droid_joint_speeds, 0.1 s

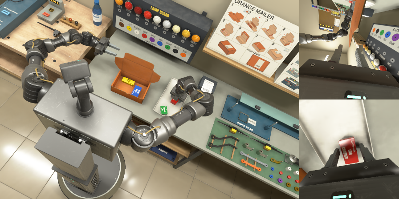R joints 90 38 -123 82 -51 -4 -33, 597 -371 26, 18 -4 -98, -20 -98 0, 61. L joints 58 42 -64 84 -27 46 54, 589 118 252, 3 -100 0, 100 3 1, 40. Torso joints 761. Base. Camera -244 -242 1369, 48 3 -88, 38 -91 18

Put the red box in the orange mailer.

[0.00, 0.00, 0.00, 0.00, 0.00, 0.00, 0.00, 0.47, 0.00, 0.00, 0.00, 0.00, 0.00, 0.00, 0.00, 0.63, 0.000, 0.000, 0.000, 0.00]
